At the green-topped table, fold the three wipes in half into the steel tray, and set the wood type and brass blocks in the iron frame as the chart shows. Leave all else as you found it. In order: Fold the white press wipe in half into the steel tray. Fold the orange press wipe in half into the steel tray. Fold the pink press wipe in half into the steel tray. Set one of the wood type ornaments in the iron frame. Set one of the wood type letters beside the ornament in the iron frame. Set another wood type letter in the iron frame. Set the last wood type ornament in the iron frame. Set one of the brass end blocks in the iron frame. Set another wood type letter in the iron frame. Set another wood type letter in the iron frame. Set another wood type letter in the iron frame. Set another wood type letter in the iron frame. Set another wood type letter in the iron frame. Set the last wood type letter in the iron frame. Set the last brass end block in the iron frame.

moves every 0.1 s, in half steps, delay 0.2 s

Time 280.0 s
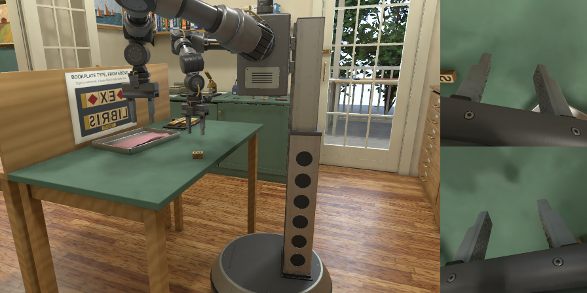C516 R473585570500600500591500459055e453488620 L439557498500600500401500513051e458462446

B500500581
B500500577
R500500500 B500500574
B500500566
B500500556
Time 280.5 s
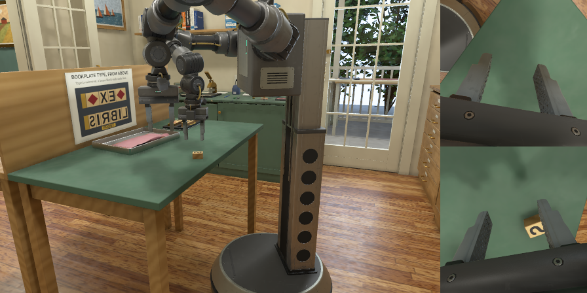C516 R474585546500600500599500486055e442488589 L461557468500600500401500485051e494462423

B500500545
L498498502 B500500532
B500500518
R499500504 L496498503
L497500504
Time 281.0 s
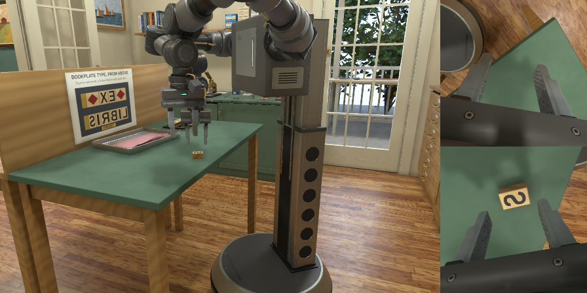C516 R478585534500600500600500501055e439488572 L476557455500600500404500471051e516462416

hold
hold
hold
hold
R500506502
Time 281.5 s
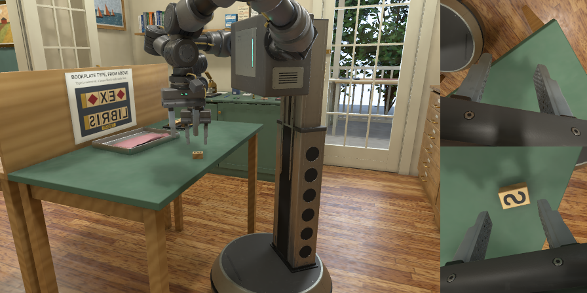C516 R478585535500600500600500501055e439488573 L476557455500600500404500471051e515462416

R500514502
R500524502500498500500
R502530502
R502530502500498500500
R502528502
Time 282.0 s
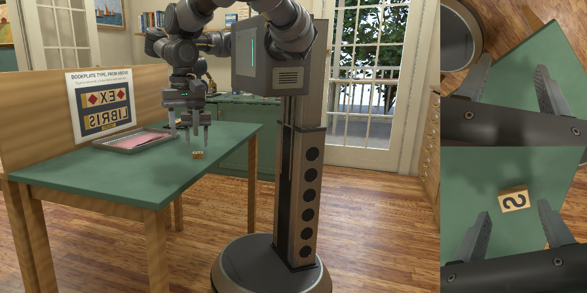C516 R478589535500600500600500502055e439491572 L476557455500600500404500471051e515462416

R500526502
R500524502
R500518500
R500514500
hold
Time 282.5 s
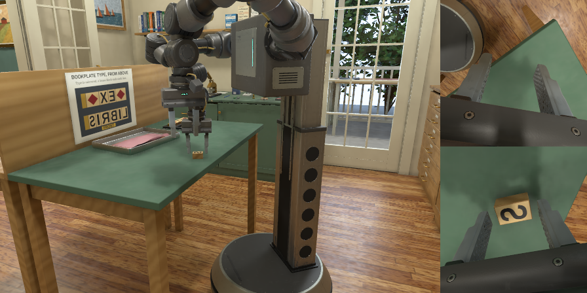C516 R478595535500600500600500502055e439497572 L476557455500600500404500471051e515462416

hold
hold
R500500500500500500497
hold
hold
R500500500500500500497
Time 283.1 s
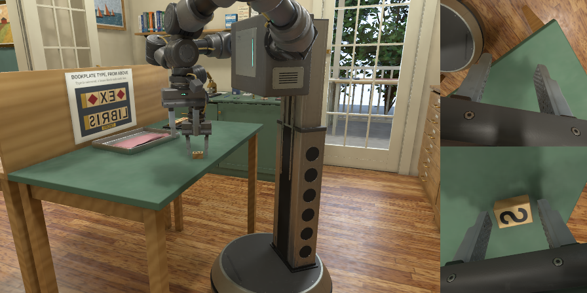C516 R478596535500600500600500502052e439497572 L476557455500600500404500471051e515462416

hold
R500500502500500500497
hold
R500500500500500500497
hold
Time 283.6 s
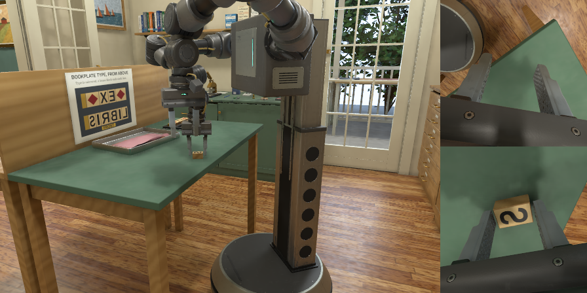C516 R478596535500600500600500502046e439497572 L476557455500600500404500471051e515462416

R502500500500500500497
hold
R500500500500500500497
hold
R500498500500500500497
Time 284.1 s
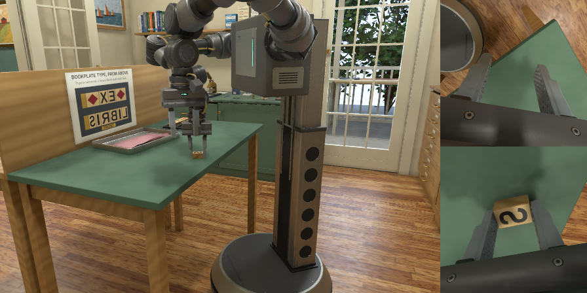C516 R478596535500600500600500502039e439497572 L476557455500600500404500471051e515462416

R500498502500500500497
R500500502500500500497
R500500500500500500497
R500500500500500500497
R500500500500500500497
R500500500500500500497
R500494500500500500497
R500484500500500500497
R498472502500500500497
R495458505500500500497
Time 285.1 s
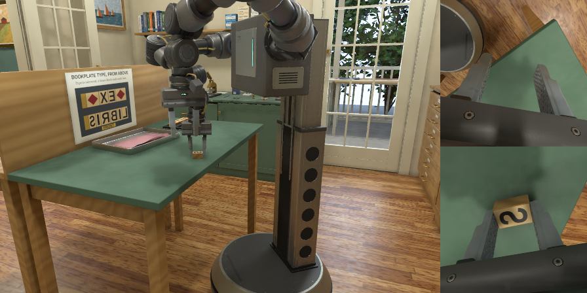C516 R478595535500600500600500502039e439496572 L476557455500600500404500471051e515462416

R480456517500498500497
R460462534500498500497
R442474548500498500497
R433482555500498500500
R431486558
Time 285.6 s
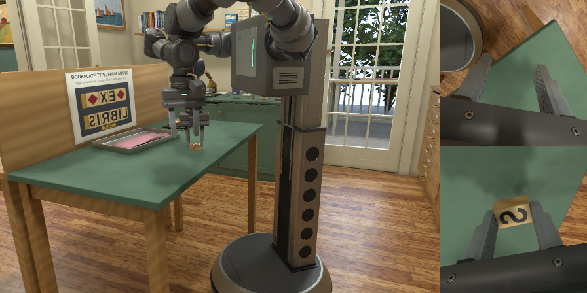C516 R473586539500600500600500503039e435489580 L476557455500600500404500471051e515462416

R431486556500496500500
R438488551e481478571
R453492541
R469494526
R485496512
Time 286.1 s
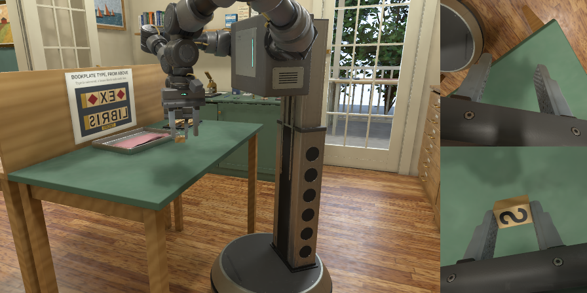C516 R457583552500600500600500505039e429484599 L476557455500600500404500471051e515462416

R494498503502500500497
R500500500502500500497
R500500500500500500497
R500500500500500500497
R500500500500500500497
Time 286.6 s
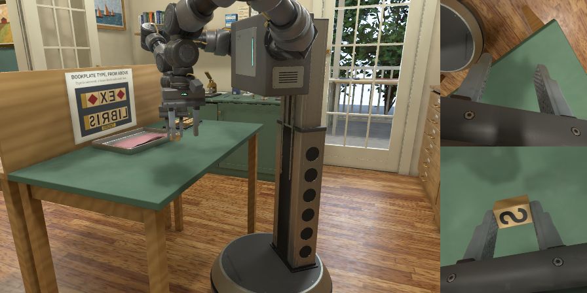C516 R454582555500600500600500505039e428483601 L476557455500600500404500471051e515462416

hold
R502500500500500500497
R502500500500500500497
R500500500500500500497
R500500500500500500497
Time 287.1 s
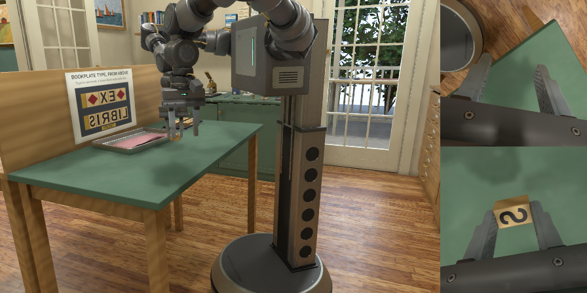C516 R454582555500600500600500505039e428483601 L476557455500600500404500471051e515462416

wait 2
B500500492
R500498500498500500497 B500500479
R499498504498500500497 L498500502 B500500462
R497500506500500500497 B500500448
R499502506500500500497 L497498506 B500500436
B500500428
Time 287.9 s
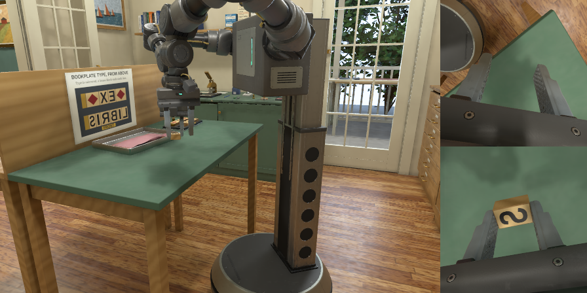C516 R454582562500600500600500498039e432483613 L468557461500600500402500478051e501462421

B500500424
L500500500 B500500424
B500500428
L500500500 B500500434
B500500444
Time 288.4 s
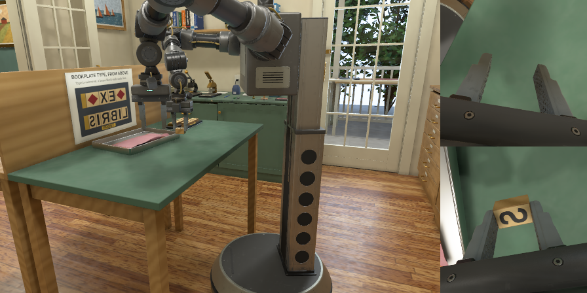C516 R457583589500600500596500473039e450484644 L445557488500600500400500504051e466462440

B500500458
R500498498 L501500496 B500500472
B500500487
R499498496 L503500494
hold
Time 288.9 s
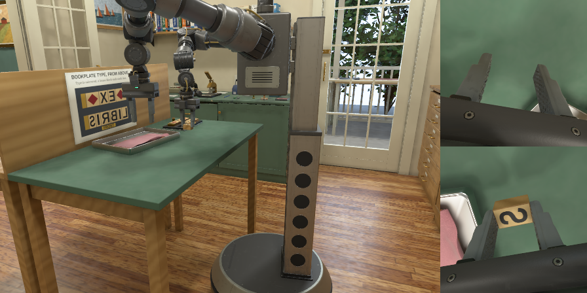C516 R463582604500600500591500458039e462483658 L435557507500600500402500520051e450462454

hold
hold
hold
R496500519
R491500540500498500497
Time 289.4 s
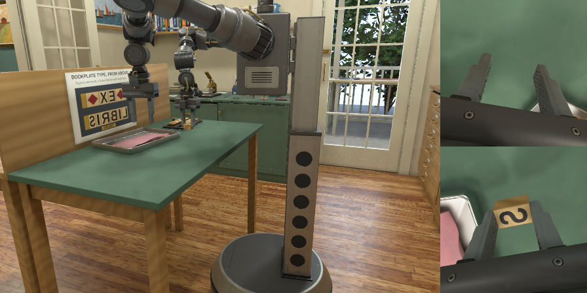C516 R463582604500600500591500458039e462483657 L435557506500600500402500520051e451462453

R483502569
R479502588500498500500
R477502600500498500500
R477502602500496500500
R477502600
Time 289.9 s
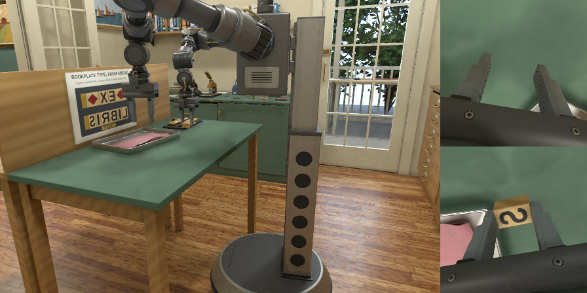C516 R459583618500600500591500459039e468483672 L435557506500600500402500520051e451462453

R477500598500496500500e545490569
R477500600
R477502600500496502500
R479502598
R478504594502496500500
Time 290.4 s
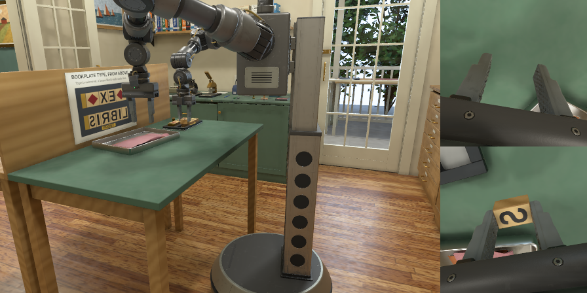C516 R454583642500600499592500461039e479482690 L435557506500600500402500520051e451462453

R481506581
R484510565
R488512544
R492510529
R498506512
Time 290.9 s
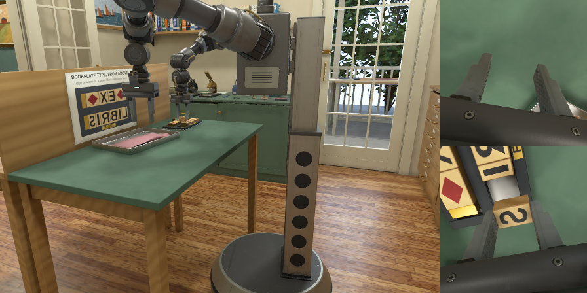C516 R449585662500600500593500463039e486483698 L435557506500600500402500520051e451462453

R501502504
hold
hold
R500506500
R502512500
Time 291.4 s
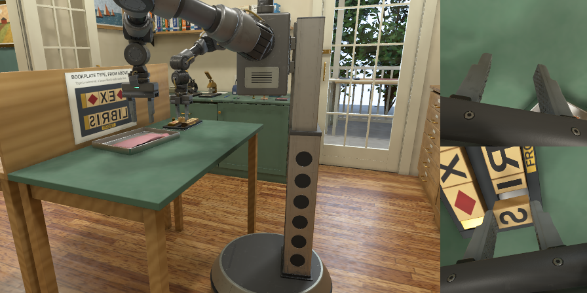C516 R448586664500600500593500463039e487483698 L435557506500600500402500520051e451462453

R502518500
R502518500
R500518502
R500516500
R500514500e503518506
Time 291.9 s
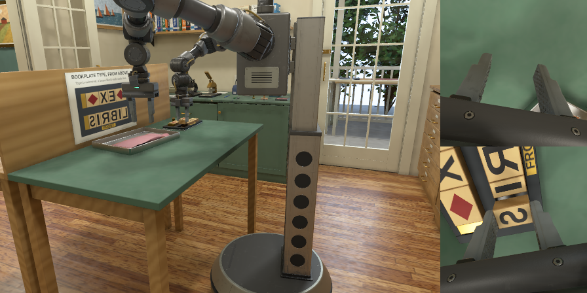C516 R449590664500600500593500463039e486486698 L435557506500600500402500520051e451462453

R500514500e503520506
R500514500e503520506
R502514500e501514504
R500508500e500508502
R500504502e501500504
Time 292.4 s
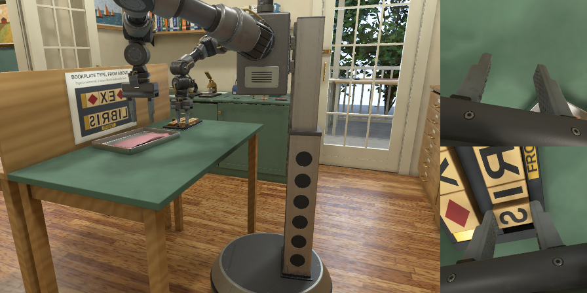C516 R449593664500600500593500463039e487490698 L435557506500600500402500520051e451462453

R503502504
hold
R500500502
R500502502
hold
